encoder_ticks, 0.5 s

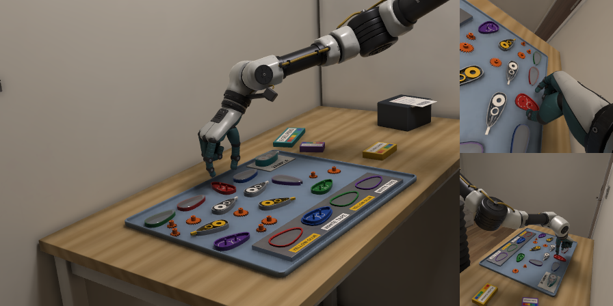R joints 0 60 74 73 -45 -19, 410 -616 61, 0 1 -100, 100 -1 0, 29, tips 15 16 124, 15 77 125, 6 43 74, -10 40 66, -21 39 60. Torso joints 387. Base. Camera 1232 478 546, -58 -75 -31, -77 63 -8
2046,2733,2884,2882,1533,1828,29,15,16,124,15,77,125,6,43,74,-10,40,66,-21,39,60,387,0,0,2048

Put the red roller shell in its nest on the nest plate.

2075,2702,2852,2864,1525,1796,29,15,16,124,15,78,125,6,43,74,-10,40,66,-21,39,60,387,0,0,2048
